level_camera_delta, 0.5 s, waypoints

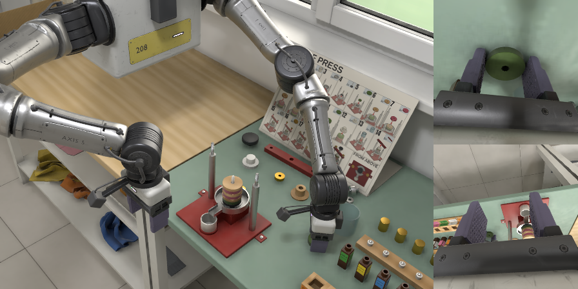R -124 748 700, 0 100 0, -68 0 73, 60. L 278 980 840, 1 100 0, 13 0 99, 53. Base. Camera 994, 1 63 78, 100 -2 0

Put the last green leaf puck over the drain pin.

R500500500 L498492502500498500494 B500500500
